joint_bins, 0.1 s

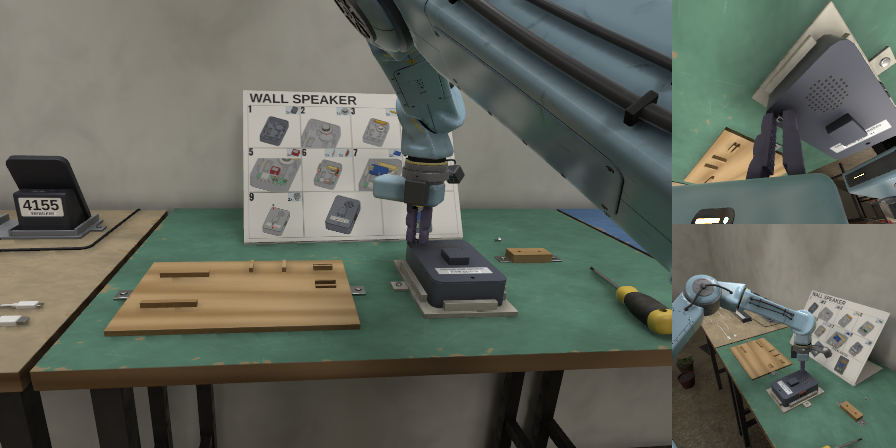R joints -21 57 -55 85 27 76 166, 638 -94 862, -1 -1 -100, -78 -63 1, 9. Torso joints 458. Base. Camera 79 264 1091, 89 -34 -31, -35 -94 3

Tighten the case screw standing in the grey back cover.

135 124 140 126 120 123 93 47 128 128 128 128
